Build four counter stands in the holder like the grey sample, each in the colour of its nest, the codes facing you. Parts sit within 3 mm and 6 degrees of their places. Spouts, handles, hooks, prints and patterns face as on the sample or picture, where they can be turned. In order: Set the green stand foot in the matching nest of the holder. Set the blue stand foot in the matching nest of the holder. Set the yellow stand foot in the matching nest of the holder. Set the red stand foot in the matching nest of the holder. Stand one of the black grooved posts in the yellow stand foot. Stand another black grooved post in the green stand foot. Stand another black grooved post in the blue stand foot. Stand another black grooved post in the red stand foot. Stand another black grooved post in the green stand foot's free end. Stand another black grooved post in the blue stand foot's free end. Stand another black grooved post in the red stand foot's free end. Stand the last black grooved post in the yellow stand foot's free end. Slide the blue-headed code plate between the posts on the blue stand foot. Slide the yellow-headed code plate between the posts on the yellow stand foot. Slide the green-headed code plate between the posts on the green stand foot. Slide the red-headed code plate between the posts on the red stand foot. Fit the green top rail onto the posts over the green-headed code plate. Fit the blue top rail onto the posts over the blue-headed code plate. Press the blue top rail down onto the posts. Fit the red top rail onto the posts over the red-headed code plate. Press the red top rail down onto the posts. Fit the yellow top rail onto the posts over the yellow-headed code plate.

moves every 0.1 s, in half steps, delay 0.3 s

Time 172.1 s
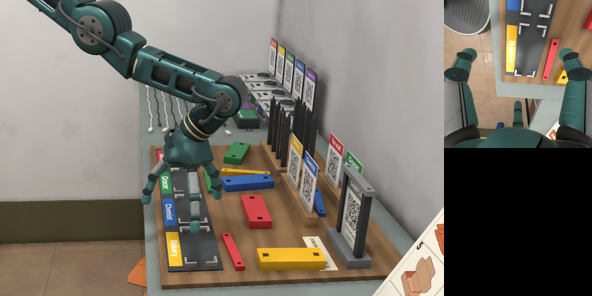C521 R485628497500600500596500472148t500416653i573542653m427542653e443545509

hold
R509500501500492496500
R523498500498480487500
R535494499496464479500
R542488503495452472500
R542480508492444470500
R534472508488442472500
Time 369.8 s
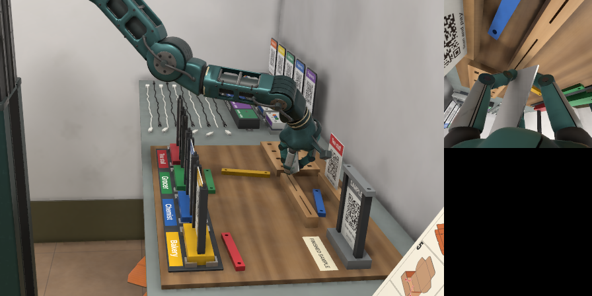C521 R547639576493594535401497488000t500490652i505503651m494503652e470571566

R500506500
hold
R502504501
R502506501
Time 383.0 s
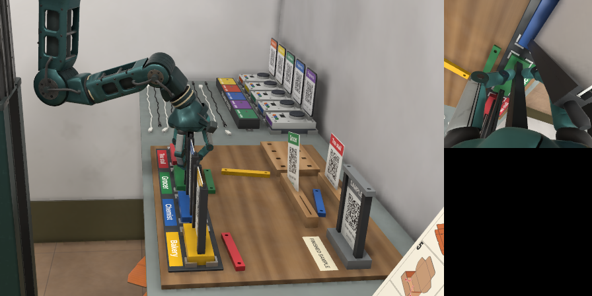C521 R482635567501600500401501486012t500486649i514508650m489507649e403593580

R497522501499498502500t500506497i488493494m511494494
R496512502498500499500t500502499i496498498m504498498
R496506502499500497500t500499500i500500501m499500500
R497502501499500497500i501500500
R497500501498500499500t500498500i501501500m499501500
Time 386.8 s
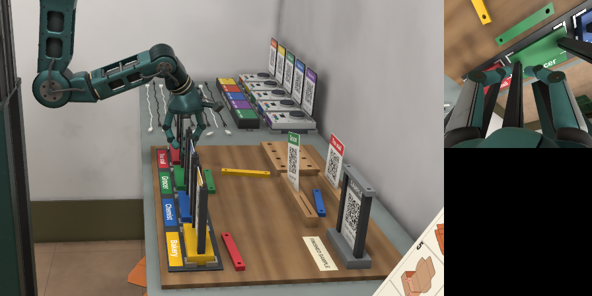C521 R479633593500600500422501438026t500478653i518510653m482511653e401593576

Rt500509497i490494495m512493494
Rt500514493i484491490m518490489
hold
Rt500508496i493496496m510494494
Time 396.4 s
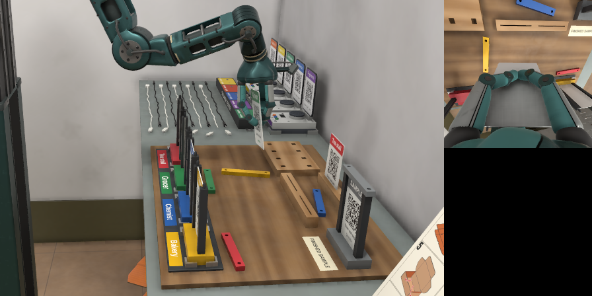C521 R522607577510598484462489408000t500492651i506503652m492505653e449567575

R390466506514500504500
R403470504510500503500
R426476504
R450484503502500504500
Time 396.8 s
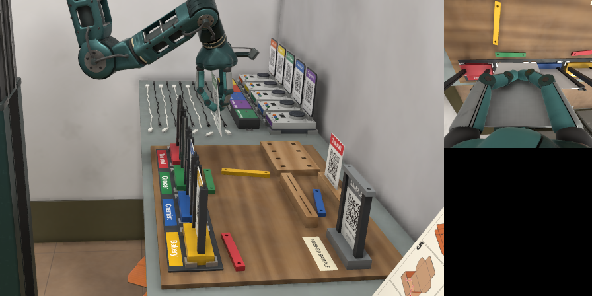C521 R496599579508600497463501407000t500492651i506503652m492505653e430573574

R473492503
R490498501
hold
hold
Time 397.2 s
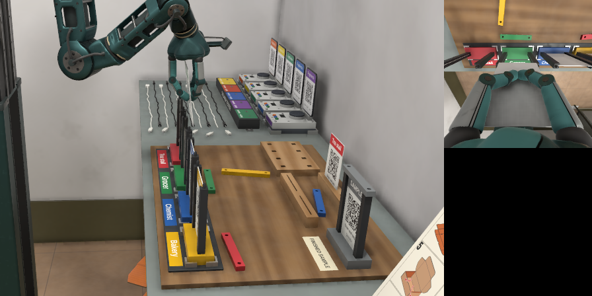C521 R481595580507600501463503407000t500492651i506503652m492505653e418575576

R498504499499498502500
R495508497499496502500
R495508497501496503500
R497506498501498503500
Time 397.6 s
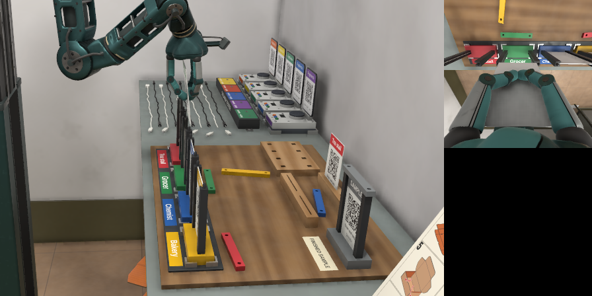C521 R481595580507600501463503407000t500492651i506503652m492505653e418575576

hold
hold
hold
R500502500499500502500
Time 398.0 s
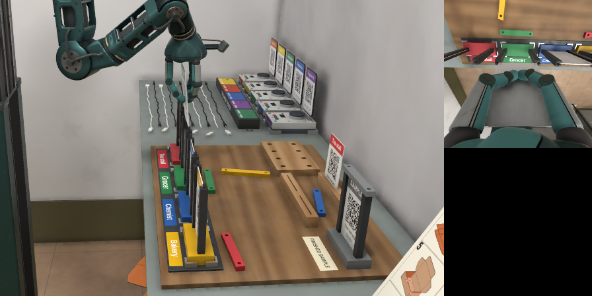C521 R480596579505600501465503406000t500492651i506503652m492505653e417575576

R498504499
R500504500498500503500
R503506499
R504506500500500504500
R502506501
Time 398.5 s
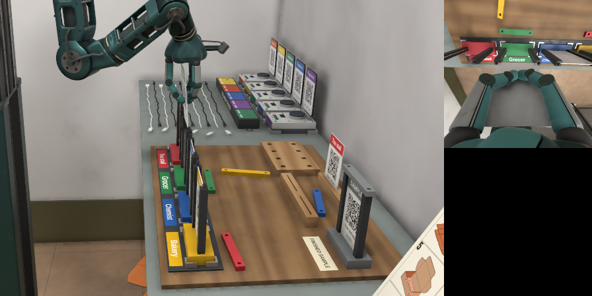C521 R480597579504600500465502406000t500492651i506503652m492505653e417575576

R502504501499500502500
R502504501499500502500
hold
hold
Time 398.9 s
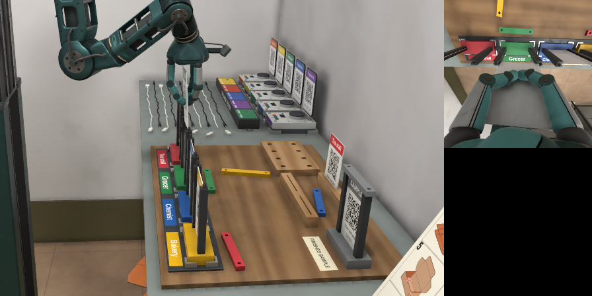C521 R480598579501600500465500406000t500492651i506503652m492505653e419575576

R498496499501500498500
R495490497501500494500
R494488499502500492500
R496490500501500494500
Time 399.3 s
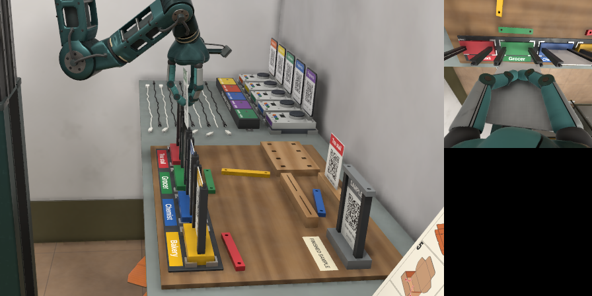C521 R480598580501600499465499406000t500492651i506503652m492505653e419575576

R497492501500498496500
hold
hold
hold
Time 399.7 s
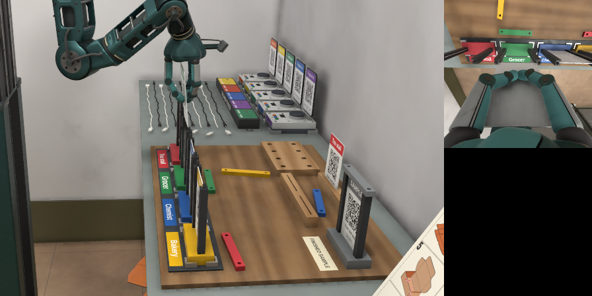C521 R479596579505600500465502406000t500492651i506503652m492505653e417575576

hold
R503500499501502503500
R504502500500504504500
R504504500500504504500
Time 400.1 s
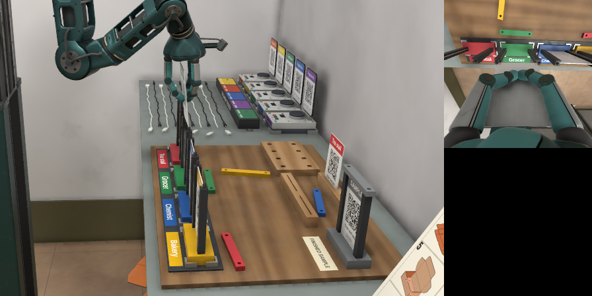C521 R479596579506600500466502406000t500492651i506503652m492505653e417575576

R502504501
hold
R500500500
hold
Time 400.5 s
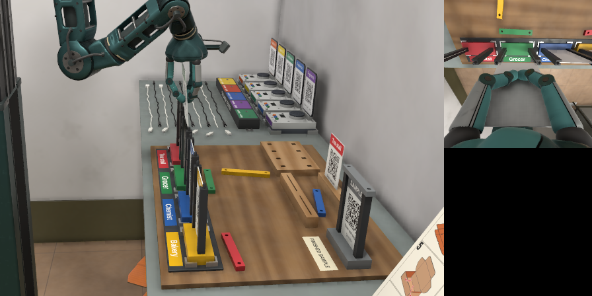C521 R480596579503600500463501407000t500492651i506503652m492505653e418575576

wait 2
R500502500
hold
R500504500
R500506500
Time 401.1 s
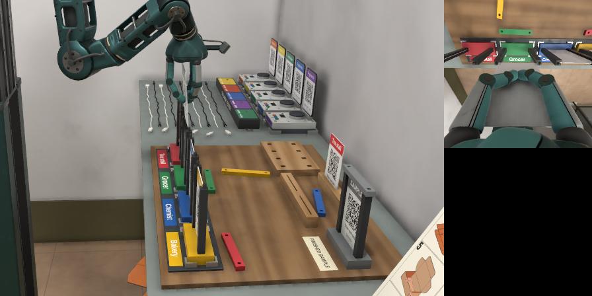C521 R480596579503600500463501407000t500492651i506503652m492505653e418575576

R500506500
R500506500
hold
hold
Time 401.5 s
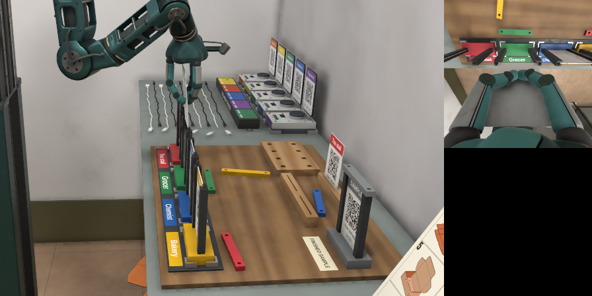C521 R480597579503600500464501407000t500492651i506503652m492505653e417575576

hold
R503502499500498504500
R505506499499498509500
R507506500500500507500
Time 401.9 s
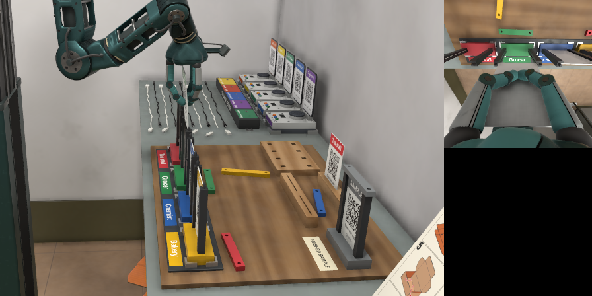C521 R480598579503600500463501407000t500492651i506503652m492505653e417575576

R504506500500500504500
R502504501500500504500
hold
R500500500
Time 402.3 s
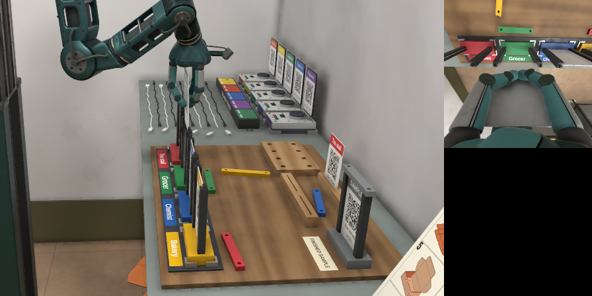C521 R481599579499600500464500407000t500492651i506503652m492505653e420575575

hold
hold
R503508499499500502500
R504518500500500504500
R502528501
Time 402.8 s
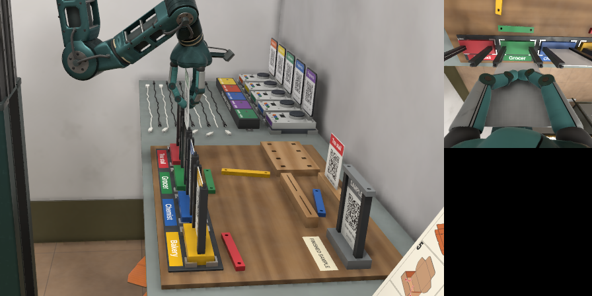C521 R481600579497600500464499407000t500492651i506503652m492505653e421575575

R500538500
R499546502
R499554502
R499558502
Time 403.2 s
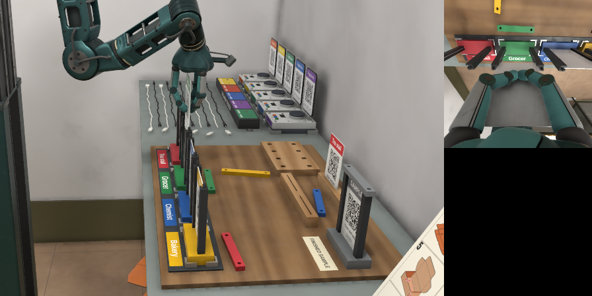C521 R482603579495600500464498407000t500492651i506503652m492505653e421575575

R500560500
R500560500
R500556500
R500548500
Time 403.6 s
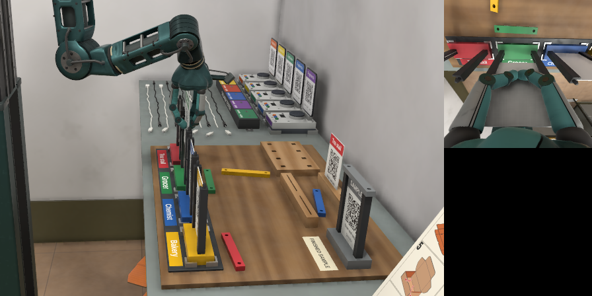C521 R482615580495600500464498407000t500492651i506503652m492505653e416575576

R499540502
R499530502
R500520500
R500512500
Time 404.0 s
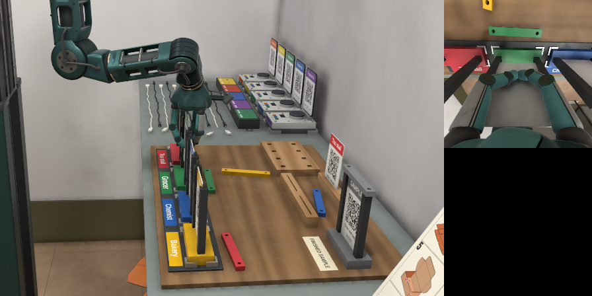C521 R482627580495600500464498407000t500492651i506503652m492505653e414575577

R500506500
hold
hold
R500504500t500511493i484491488m519489487
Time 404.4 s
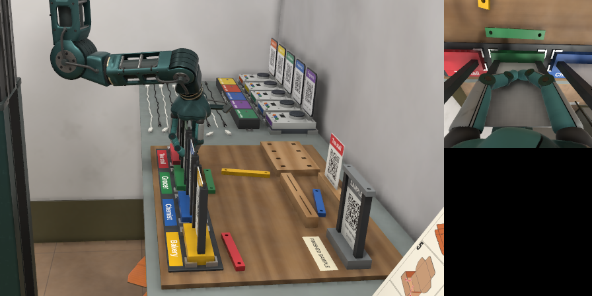C521 R481632580495600500464498407000t500492651i506503652m492505653e414575577

Rt500502498i495497495m508495494
Rt500491501i507504500m495503499
Rt500487502i511507501m491505500
Rt500487502i512507502m490506500
R500498500t500493501
R500480500t500498500i503502501m497502501
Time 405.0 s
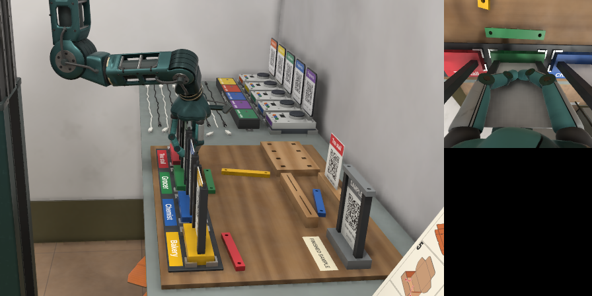C521 R481632580495600500464498407002t500491651i507504651m491505652e413575577

R500460500t500501500
R500448500t500501500
R500442500
R500440500
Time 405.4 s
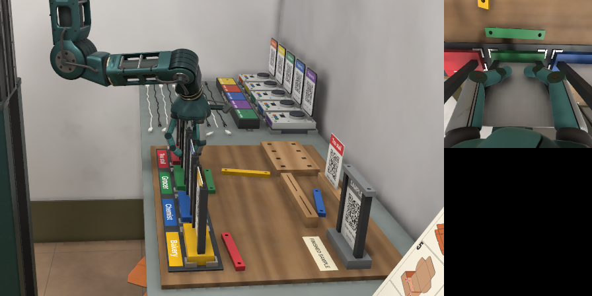C521 R481631580495600500464498407026t500479653i518511653m482511652e413575577

R503442499
R507442500
R516442500t500498500i502501500m499501500
R544446500
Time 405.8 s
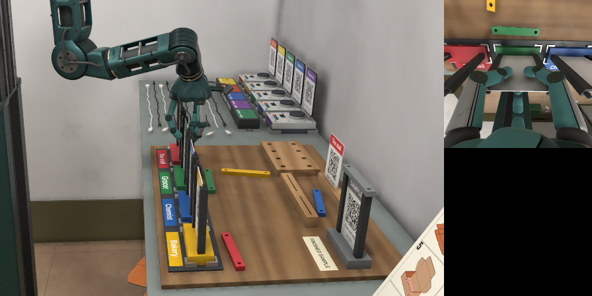C521 R481619580495600500464498407025t500480653i518510653m482511653e415575577

R577450498
R600458498500500500500
R612466498499500497500
R614470499501500494500
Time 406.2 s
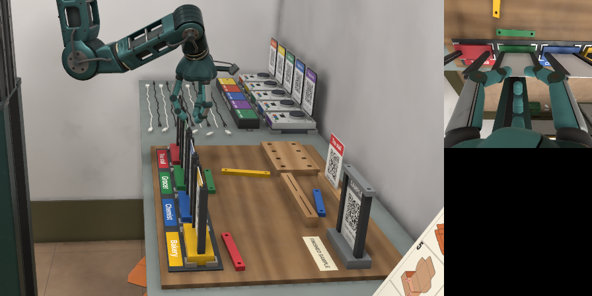C521 R486606579495600500464498407027t500478653i519511653m481511653e423575575

R613470500502500489500
R612470498502502485500
R612472498502502485500
R612474498502500485500
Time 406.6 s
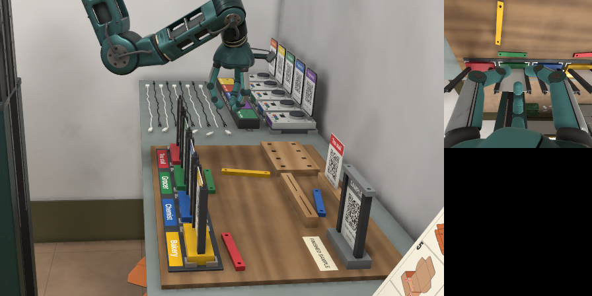C521 R509598579497600500464499407029t500478653i520512653m481511653e446569572

R615474497502500485500
R615474497502502485500
R612472498502502485500
R602474499501500487500
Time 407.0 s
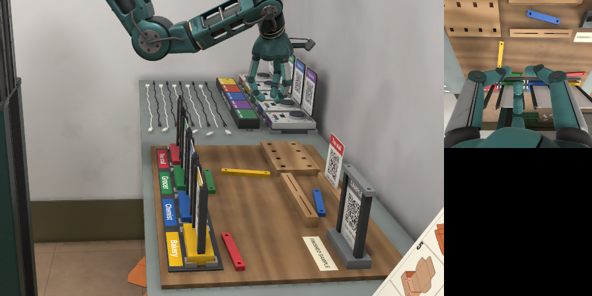C521 R534592579506600501464503407029t500478653i520512653m481511653e463559570

R591478499502500489500
R575482497
R564486497500500496500
R549490498
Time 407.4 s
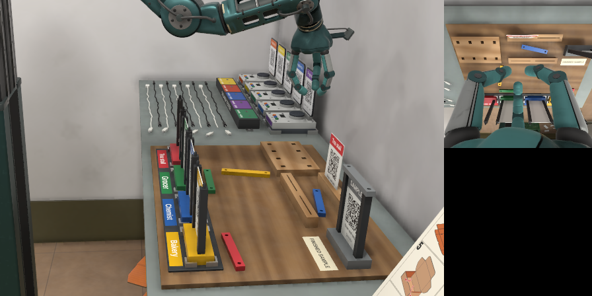C521 R559586578515599502463508407029t500478653i520512653m481511653e479544569

R535492499499500497500
R517496498
R504500500
hold
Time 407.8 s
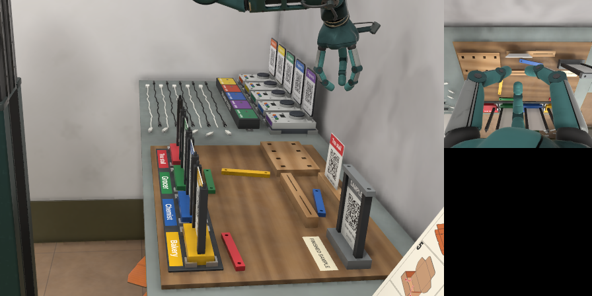C521 R573583578518598503463509407029t500478653i520512653m481511653e491525568

hold
hold
R500506500e497512501
R500516500e497522501
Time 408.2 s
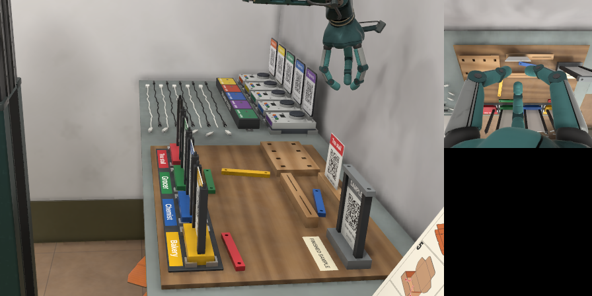C521 R575582578519598503463509407029t500478653i520512653m481511653e493520568

R500528500e498530499
R500536500e500538500
R500546500e500544500
R500556500e500542500
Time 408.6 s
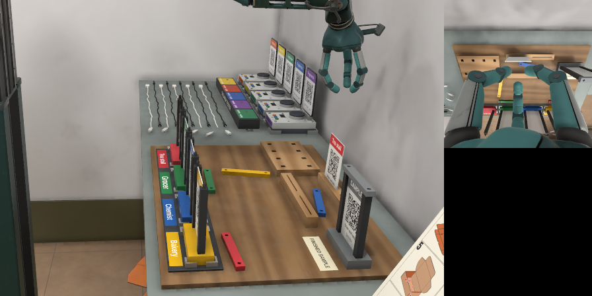C521 R575585578519598503463509407029t500478653i520512653m481511653e493522568

R500556500e500540500
R500546500e500542500
R500540500e500544500
R500542500e500544500
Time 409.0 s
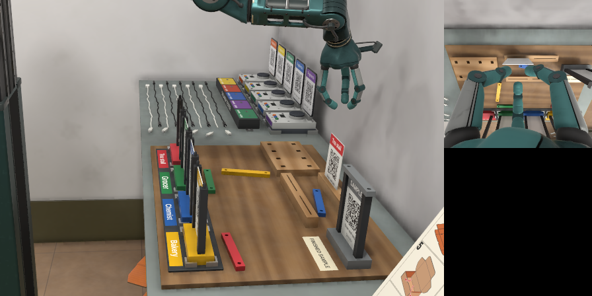C521 R575596578519598503464509407029t500478653i520512653m481511653e493531568

R500546500e500542500
R500544500e500542500
R500540500e500544500
R500542500e500544500
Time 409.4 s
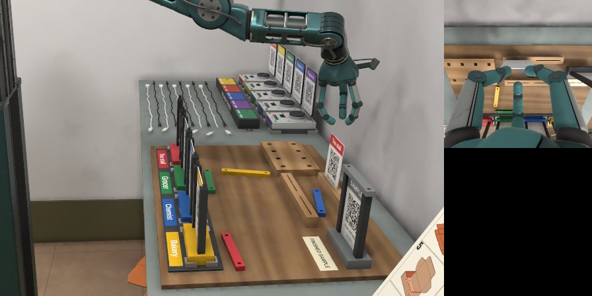C521 R575606578519598503463509407029t500478653i520512653m481511653e493541568

R500544500e500544500
R500544500e500544500
R500542500e500544500
R500542500e500544500
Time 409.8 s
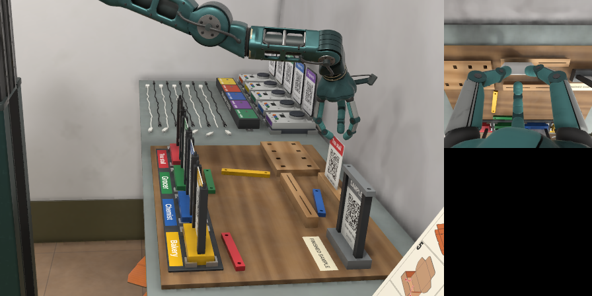C521 R575615578519598503463509407029t500478653i520512653m481511653e493550568

R500542500e500544500
R500536500e497546501
R500526500e497546501
R500516500e497528501
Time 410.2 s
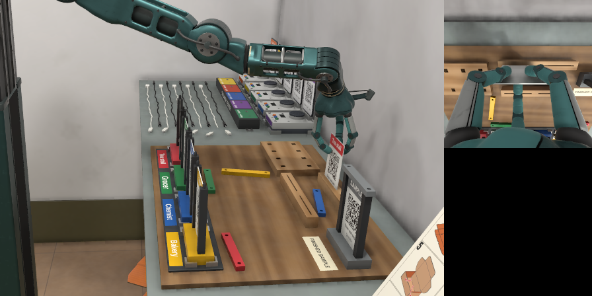C521 R575625578519598503463509407029t500478653i520512653m481511653e493560568

hold
hold
hold
hold
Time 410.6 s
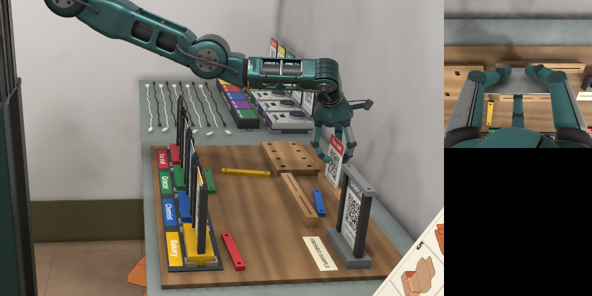C521 R575630578519598503463509407029t500478653i520512653m481511653e493568568

R500504500500502500500t500502500i498499500m502499500
R500506500t500505500i495497500m505497500
Rt500505500
Rt500505500i495497500m505497500
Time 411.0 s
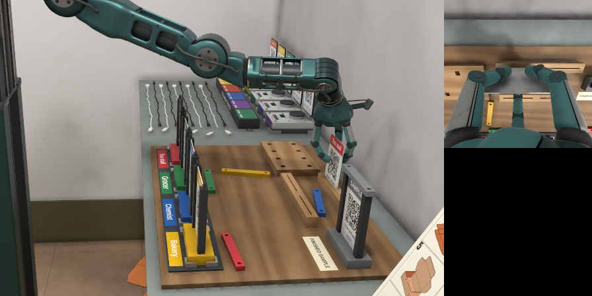C521 R575630578519598503463510407029t500478653i520512653m481511653e493568568

Rt500505500i495497500m506497500
Rt500505500i495497500m505497500
Rt500505500i495497500m506497500
Rt500505500i494497499m506497499
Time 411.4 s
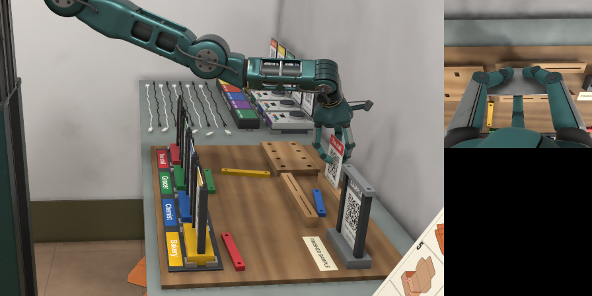C521 R575630578519598502463510408017t500484653i515509653m486508653e493569568

Rt500505500i494497499m502499499
Rt500506500i494497500
Rt500503499i498499499m504498498
Rt500506496i491495494m512493494
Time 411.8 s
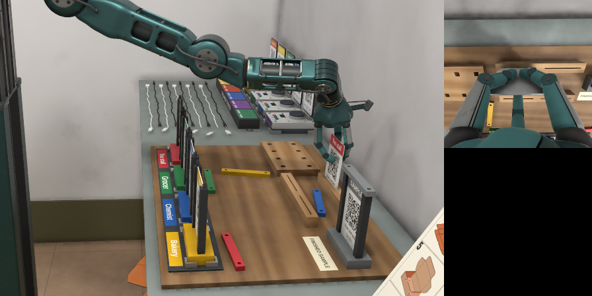C521 R575630578519598502463509408006t500489653i510505653m490506654e493569568

Rt500512492i485491488m519489488
Rt500516490i480488485m523487484
Rt500515491i481489486
R501494498e498494499
R501482498e498484499
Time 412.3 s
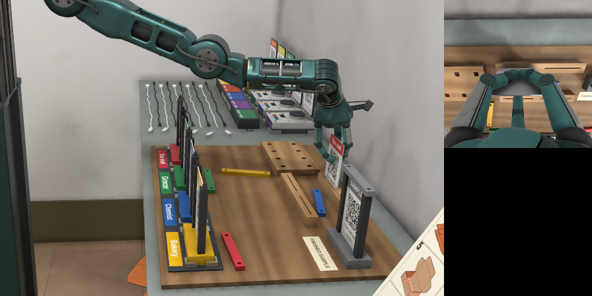C521 R575630578519598502463509408001t500492652i507504652m491505653e493569568

R500470500e498472499
R500460500e498464499
R500452500e497464501
R500452500e497464501
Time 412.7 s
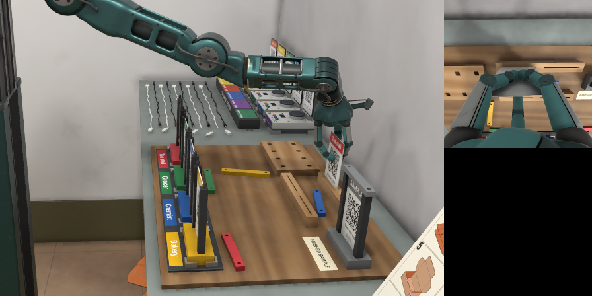C521 R575629577519598502463509408000t500493652i506504652m491505653e493567568

R500458500e498462499
R500460500e500462500
R500464500e500464500
R500466500e500466500
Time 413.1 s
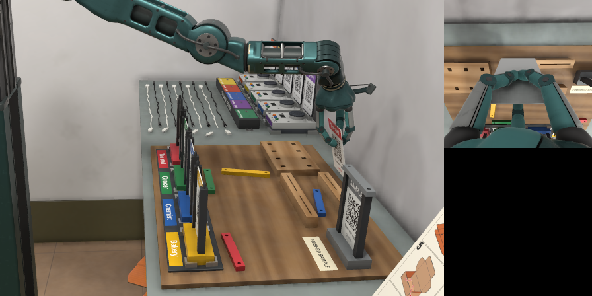C521 R575619577519598502463510408000t500493651i506503651m492505653e492559568

R500468500e500466500
R500468500e500466500
R499466502e498466499
R500462500e498464499
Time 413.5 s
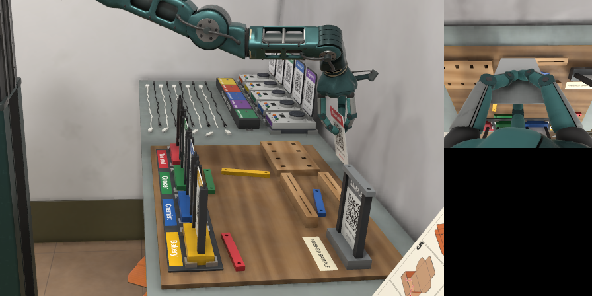C521 R575610577519598502463510408000t500493651i506503651m492505653e493551568

R500464500e500464500
R500468500e500466500
R500466500e498468499
R500466500e498466499
